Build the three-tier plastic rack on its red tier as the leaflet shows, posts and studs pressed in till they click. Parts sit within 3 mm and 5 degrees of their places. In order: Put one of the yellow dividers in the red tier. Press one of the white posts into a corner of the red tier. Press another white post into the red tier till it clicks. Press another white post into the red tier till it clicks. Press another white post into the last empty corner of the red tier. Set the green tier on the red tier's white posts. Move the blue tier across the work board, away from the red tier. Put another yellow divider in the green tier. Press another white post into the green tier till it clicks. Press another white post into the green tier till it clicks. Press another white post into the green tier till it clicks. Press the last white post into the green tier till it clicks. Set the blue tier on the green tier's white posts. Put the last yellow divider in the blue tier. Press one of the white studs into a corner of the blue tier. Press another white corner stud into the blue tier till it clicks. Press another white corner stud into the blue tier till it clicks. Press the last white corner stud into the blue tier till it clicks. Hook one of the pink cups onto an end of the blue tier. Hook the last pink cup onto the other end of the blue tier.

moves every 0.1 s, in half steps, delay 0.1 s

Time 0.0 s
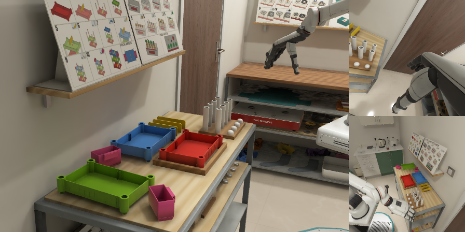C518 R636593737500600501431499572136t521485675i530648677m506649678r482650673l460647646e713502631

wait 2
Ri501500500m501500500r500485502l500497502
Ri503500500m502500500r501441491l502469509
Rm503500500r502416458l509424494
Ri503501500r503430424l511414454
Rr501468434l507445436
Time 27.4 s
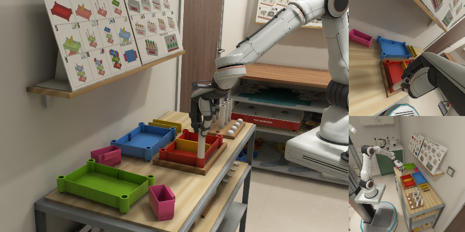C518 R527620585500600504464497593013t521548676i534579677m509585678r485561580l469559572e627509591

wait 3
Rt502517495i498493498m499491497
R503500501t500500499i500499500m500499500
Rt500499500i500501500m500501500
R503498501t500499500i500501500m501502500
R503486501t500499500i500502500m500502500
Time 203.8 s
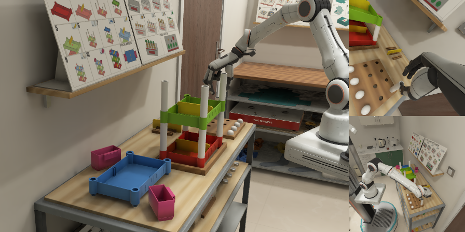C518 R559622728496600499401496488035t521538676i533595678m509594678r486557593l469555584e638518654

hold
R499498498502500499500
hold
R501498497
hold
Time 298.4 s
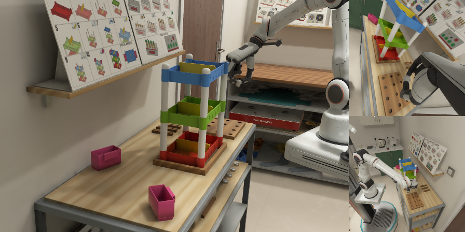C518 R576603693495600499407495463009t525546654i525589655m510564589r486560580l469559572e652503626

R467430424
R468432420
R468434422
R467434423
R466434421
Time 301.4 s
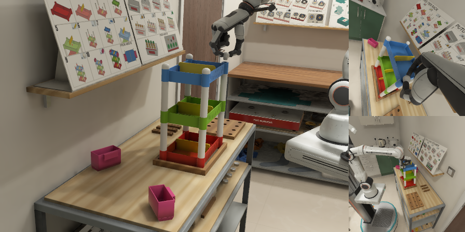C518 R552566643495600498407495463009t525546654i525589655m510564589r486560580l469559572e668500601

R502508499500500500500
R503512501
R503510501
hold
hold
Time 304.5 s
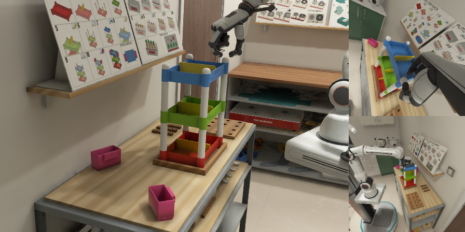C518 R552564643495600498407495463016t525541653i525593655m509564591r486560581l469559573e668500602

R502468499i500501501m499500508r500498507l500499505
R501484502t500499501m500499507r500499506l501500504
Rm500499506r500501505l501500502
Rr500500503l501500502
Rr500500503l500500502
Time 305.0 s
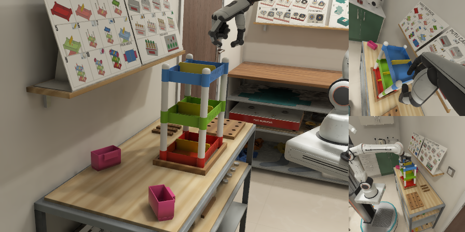C518 R552556643495600498407495463021t524536655i524597656m509562604r486557591l469557581e668500602

Rl500500502
Rt500497505i500504506m500500506
Rt500483517i497522519m499503528
Rt500468522i501540521m498532559
Rt501459515i505543511m500576563l501499501
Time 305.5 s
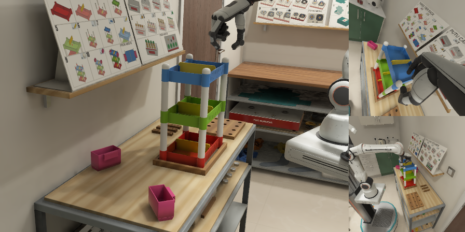C518 R552556643495600498407495463040t524526667i522612672m508562624r486557594l469556584e668500602

Rt498466504i507524502m499571541
Rt497481498i509507500m502547511
Rt497492498i506503500m502523500
Ri504503499
hold
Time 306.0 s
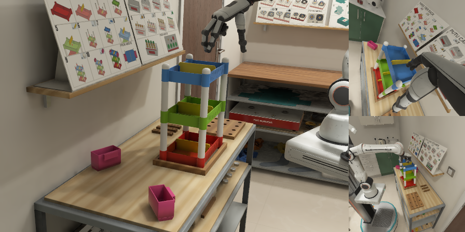C518 R552556643495600498407495463136t522485676i533646678m509645678r486557594l470555585e668500602

B500501500
B497506500
R502500499 B493517500
B488529500
B484541500
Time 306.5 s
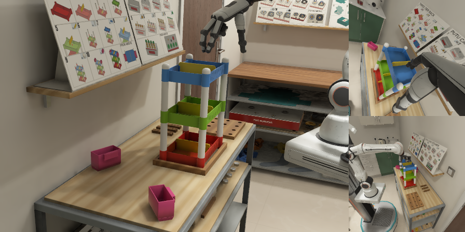C518 R551556638495600497407494463136t521484675i533645678m509649678r486557594l470555585e667500599

B481548500
B479553500
B477557500
B477557500
B478555501
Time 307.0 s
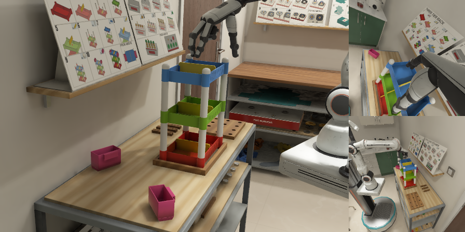C518 R538556610495600498407495463136t521484675i533645678m509649678r486557594l470555585e655500572

B481549501
B484542500
B487532500
B492520500
hold
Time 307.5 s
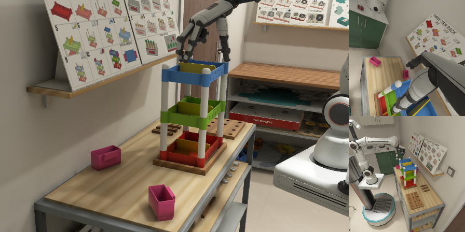C518 R527556587496600498407495463136t521484675i533645678m509649678r486557594l470555585e644500548

hold
hold
hold
hold
hold
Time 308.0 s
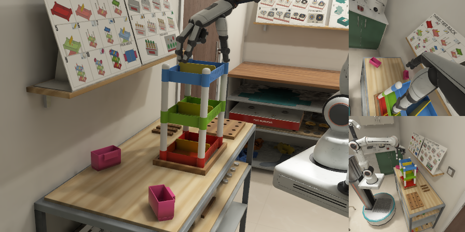C518 R527556587495600498407495463136t521484675i533645678m509649678r486557594l470555585e643500546

hold
R498496486500504500500t500507501i500499500m500497500
R490496468500508500500t500512501i500493500m500491500
R476504445500516500500t500515501i500491500m500488500
R463518430501524502500t500513500m500488500
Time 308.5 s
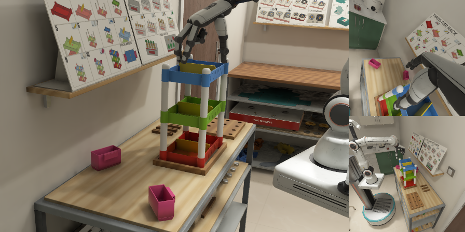C518 R525556582496600498406495467126t521494677i533639679m509643678r486557594l470555585e644501545

R453540431501530502500t500513500i501492499m500488500
R447560446501532504500t500513500i501491499m500488500
R444578463501530504500t500514500i500490499m500488500
R444586476499528504500t500512500i500489500m500488500
R444588489499526504500t500510500i500487500m500488500
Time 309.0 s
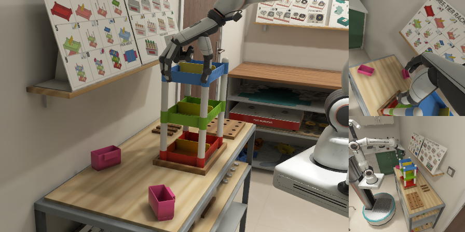C518 R510571567496600500400496495088t521515677i534625678m509624678r486557594l470555585e646501548

R444588497501526504500t500509500i500487500m500488500
R442590502502526506500t500508500i500488500m500488500
R439588507502526506500t500508500i500488500m500488500
R437584512501528504500t500508500i500488500m500488500
R432580518501528504500t500509500i500488500m500488500
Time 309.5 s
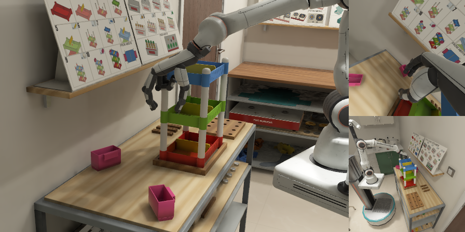C518 R493595567495600501402495520054t521529677i534604678m509604678r486557594l470555585e629500552

R430578523502530506500t500509500i500489500m500488500
R427574528504530505500t500510500i500490500m500495500
R424568531503530503500t500509500i500495500m500495500
R421562534503532503500t500504500i500497500m500497500
R418558539504532505500t500499500m500499500
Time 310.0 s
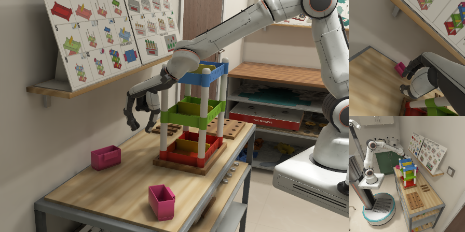C518 R473616574495600502411495546026t522543677i534590678m509591678r486557594l470555585e603507554

R418554539504532505500t500506498i499495499m500496499r500500498l500500499
R421550540503532503500t500502500i500499500m500499500r500500501l501500500
R426546539503528503500t500505499i500498500m500497499r500500499l500500499
R441540532505522503500t501509498i500496499m500495498r500501496l500501497
R457534524506518504500t500499500i500501500m500501500r500500501l500500501
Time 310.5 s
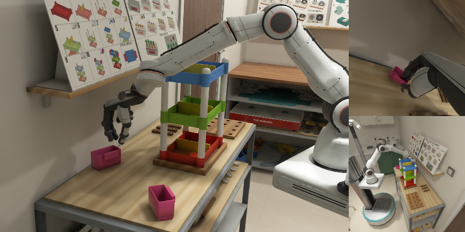C518 R451630584495600504427494568019t522546676i534587678m509588677r486557593l470555584e578523555

R479526513504510505500r500500502
R494520508l500500502
R499510504
hold
Rl501500500
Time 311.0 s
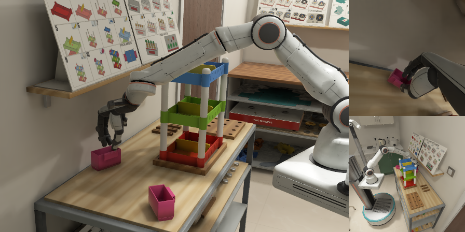C518 R446636587494600506432492573022t521545676i534588678m509589677r486557594l469556585e570531556

R504496501500500500500
hold
hold
hold
R502508499
R500520500499500503500
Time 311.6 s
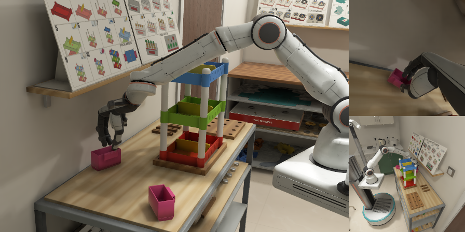C518 R447636587494600506432492573022t521545676i534588678m509589677r486557594l470556585e570530556

R500534500
R503538501
R504532501498500501500
R504520501
hold
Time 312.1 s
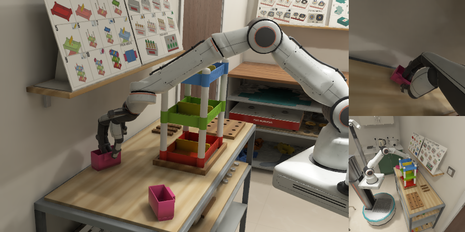C518 R446645587494600505432492573022t521545676i534588678m509589677r486557594l470556585e567534556

R502500499
R502498499
hold
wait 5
R504496499
hold
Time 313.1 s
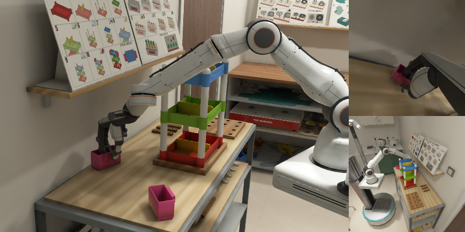C518 R446646587493600504432492573022t521545676i534588678m509589677r486557594l470556585e567534556

R503496501
hold
Rt500501500i500498500m500498500
Rt500503500i500496500m500496500
hold
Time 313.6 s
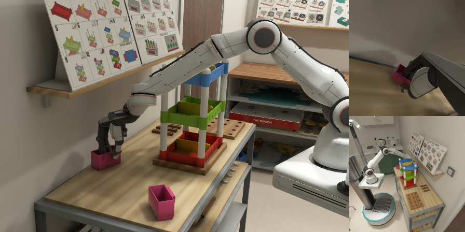C518 R446646587493600504432492573021t521545676i534587678m509588678r486557594l470556585e567534556

Rt500503500i500496500m500496500
Rt500503500i500496500m500496500
Ri500496500m500496500
Rt500503500i500496500m500496500
Rt500503500i500496500m500496500
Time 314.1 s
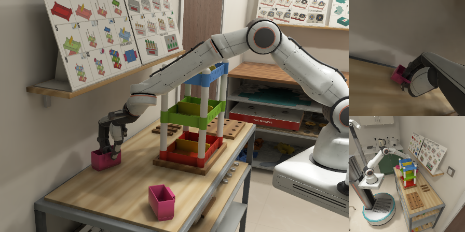C518 R446646587493600504432492573010t522549676i534581678m509582678r486557594l470556585e567534556

Rt500498500i500498500m499500500
Rt501511497i499495498m499495498r500500498l500500498
Rt502525491i497490496m499490495r500500496l500500496
Rt504535486i497485494m499484492r500500496l501500496
R504496499i497485493r500500496l501501496
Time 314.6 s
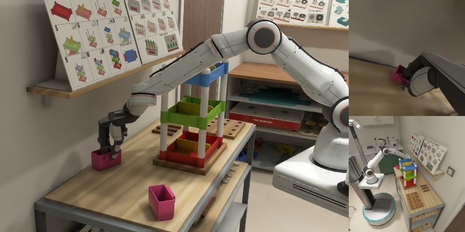C518 R446646587493600504432492573006t522552676i533579678m508580677r486557591l470556582e567534556

R504486499i497483493m499484492r500500496l501501496
R506472498r500500496
R521456493500506500500r500501496l500501497
R539444485500512500500r500501496l500501497
R558430477500518500500
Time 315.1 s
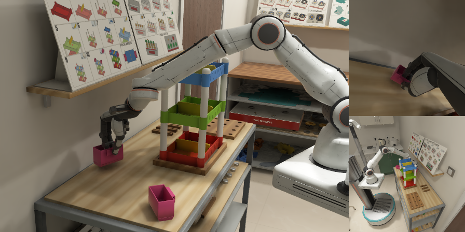C518 R449639586493600505434492575005t522552676i534579678m508579677r486557585l470558576e570531556

R569422473502522499500r499501496l500501497
R573418472501522497500
R573418472501524497500
R573418472499524496500r500502498l500501499
R571418473499522496500
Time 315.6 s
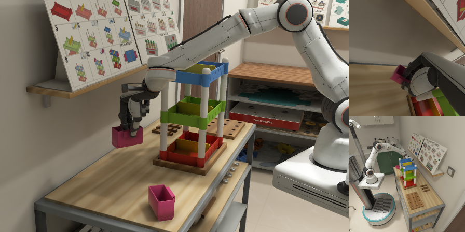C518 R467618578493600507451491587005t522552676i534579678m508579677r486558581l469559573e585517550

R569416473501522496500
R570412475501524496500
R563410475499524496500
R562408476499522496500
R556406480501520496500
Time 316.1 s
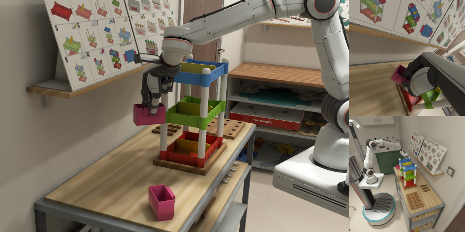C518 R485595571494600507470491595005t522552676i534579678m508579677r486560580l469560572e601508547

R553400483501522496500
R546398487499522496500
R540398493499520496500
R536394507499520496500
R532396521499520496500
